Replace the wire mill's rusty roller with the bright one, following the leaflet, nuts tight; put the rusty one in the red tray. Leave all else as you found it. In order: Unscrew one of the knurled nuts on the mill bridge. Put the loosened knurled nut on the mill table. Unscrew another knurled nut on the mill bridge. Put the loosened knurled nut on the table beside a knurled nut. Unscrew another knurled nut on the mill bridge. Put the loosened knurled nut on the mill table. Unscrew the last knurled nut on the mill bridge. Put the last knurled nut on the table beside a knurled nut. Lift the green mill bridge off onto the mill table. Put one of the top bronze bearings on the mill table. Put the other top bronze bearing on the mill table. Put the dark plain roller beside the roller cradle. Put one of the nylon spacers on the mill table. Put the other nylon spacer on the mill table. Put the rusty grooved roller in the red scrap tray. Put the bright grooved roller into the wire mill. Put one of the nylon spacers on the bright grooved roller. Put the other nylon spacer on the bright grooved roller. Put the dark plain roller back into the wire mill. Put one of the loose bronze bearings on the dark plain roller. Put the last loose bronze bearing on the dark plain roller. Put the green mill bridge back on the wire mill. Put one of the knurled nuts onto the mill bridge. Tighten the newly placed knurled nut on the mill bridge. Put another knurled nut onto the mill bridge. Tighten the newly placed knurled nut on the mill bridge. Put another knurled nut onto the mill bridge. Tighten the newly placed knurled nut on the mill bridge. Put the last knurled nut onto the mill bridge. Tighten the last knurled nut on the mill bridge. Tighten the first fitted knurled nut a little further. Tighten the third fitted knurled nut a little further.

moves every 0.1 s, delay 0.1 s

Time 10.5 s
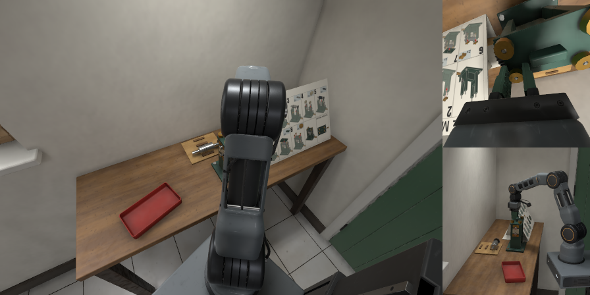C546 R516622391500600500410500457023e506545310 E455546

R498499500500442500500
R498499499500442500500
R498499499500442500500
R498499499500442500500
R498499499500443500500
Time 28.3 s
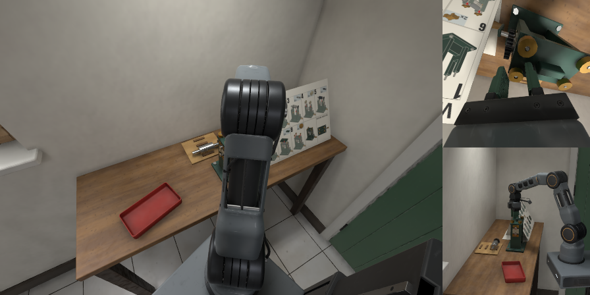C546 R516621391500600500433500426033e506546311 E455546

R500500500501539500500
R500500500500523500500
R500500500500510500500
hold
hold
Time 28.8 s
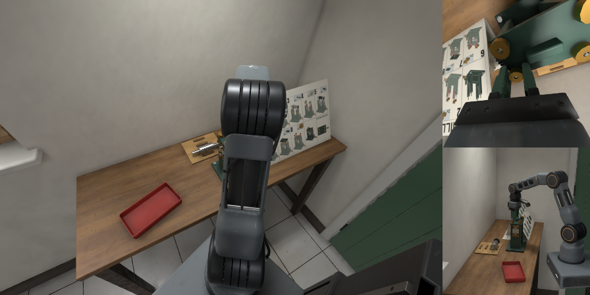C546 R516622391500600501402500478024e506545310 E455546

hold
hold
R500499500500477500500
R500499500500453500500
R500499500500444500500
R500499500500444500500
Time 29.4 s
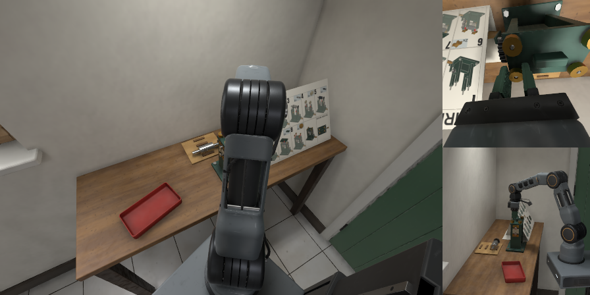C546 R516622391500600501421500439023e506545310 E455546

R500499500500443499500
R500499500500443499500
R500499500500443500500
R500499500500443500500
R500499500500443500500
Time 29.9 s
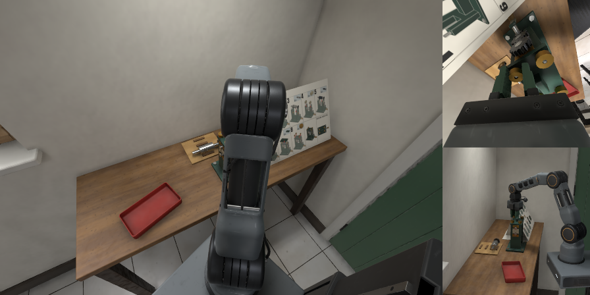C546 R516621391500600501513501401023e506545310 E455546

R500499500499443500500
R500499500499443500500
R500499500500443500500
R500499500500443500500
R500499500500443499500
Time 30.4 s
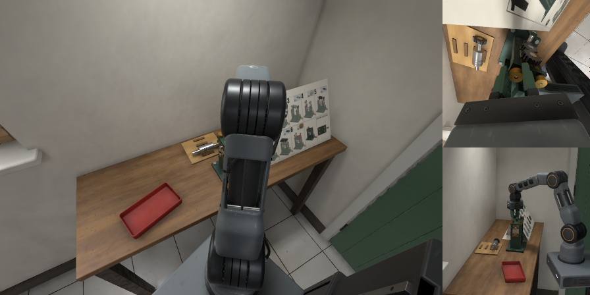C546 R516621391500600500592500462023e506545310 E455546

R500499500500443499500
R500499500500443500500
R499499500500443500500
R499499500500443500500
R499499500500443499500
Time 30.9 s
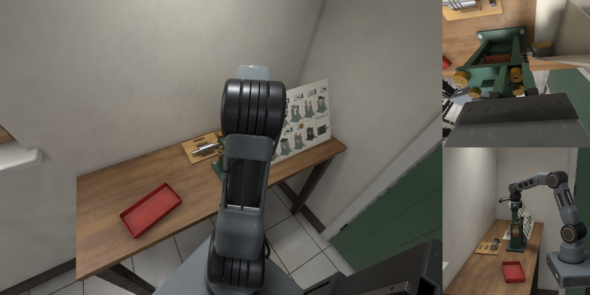C546 R516621391500600501579500561023e506545310 E455546

R499499500500443499500
R499499500500443500500
R499499500500443500500
R499499500500443500500
R499499500500446500510
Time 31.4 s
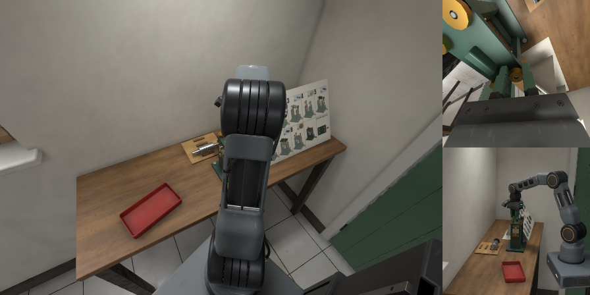C546 R516621391500600501487499599023e506545310 E455546

R499500500500461500500
R499500500500477500500
R499500500500490500500
hold
hold
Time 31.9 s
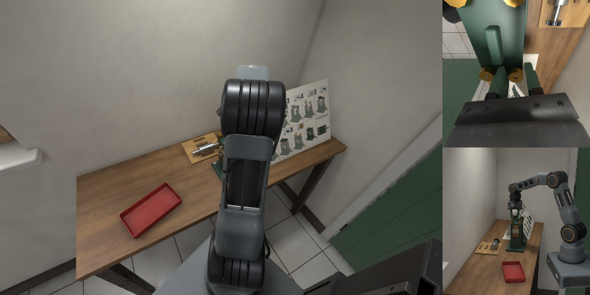C546 R516621391500600501440499580033e506545310 E455546

R501500500
hold
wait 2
R500500500500523500500
R500500500500546500500
R500500500500556500500
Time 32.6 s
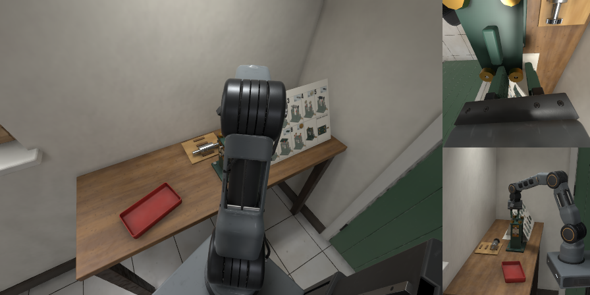C546 R516621391500600501451499587033e506545310 E455546

R500500500500557500500
R500500500500557500500
R500500500500557500500
R499500500500557500500
R499500500500557500500
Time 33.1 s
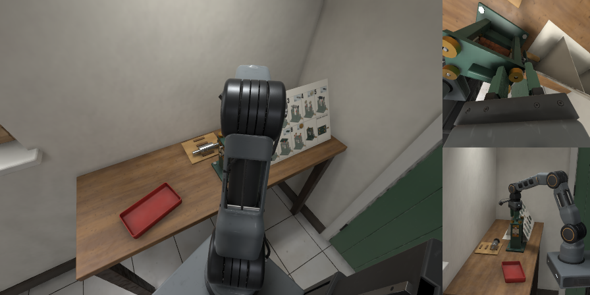C546 R516621391500600501550499587033e506545310 E455546

R500500500500557500500
R501500500500557500500
R500500500500557500500
R500499500500557500500
R500499500501556500500
